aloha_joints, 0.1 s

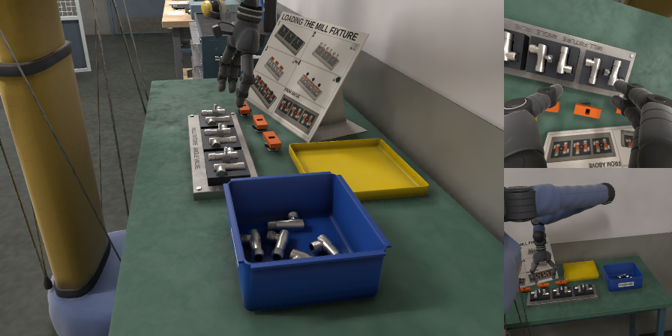R joints 83 44 -114 127 -74 -9 63, 459 -223 123, -21 -4 -98, -31 95 3, 88, tips 0 -56 176, 15 54 178, -15 54 178. Torso joints 938. Base. Camera 485 -1255 456, 2 88 -47, 100 -2 0
[1.449, 0.769, -1.990, 2.210, -1.287, -0.165, 1.097, 0.58, 0.000, -0.056, 0.176, 0.015, 0.054, 0.178, -0.015, 0.054, 0.178, 0.938, 0.000, 0.000, 0.000]

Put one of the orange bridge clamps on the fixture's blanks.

[1.433, 0.657, -1.973, 2.157, -1.283, -0.129, 1.119, 0.58, 0.000, -0.056, 0.176, 0.015, 0.055, 0.178, -0.015, 0.055, 0.178, 0.938, 0.000, 0.000, 0.000]
